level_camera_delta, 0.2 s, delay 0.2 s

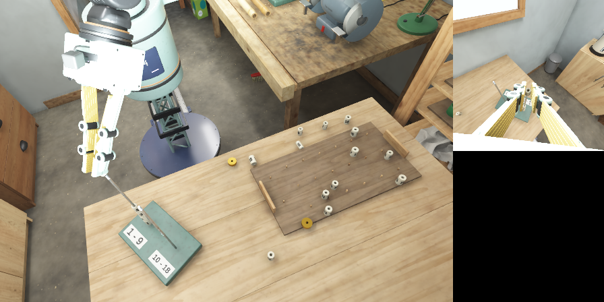R -325 453 314, -30 74 -60, -89 0 45, 14. Camera 805, -10 81 58, 99 12 0

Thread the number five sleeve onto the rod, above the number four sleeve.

R501511500500500500486
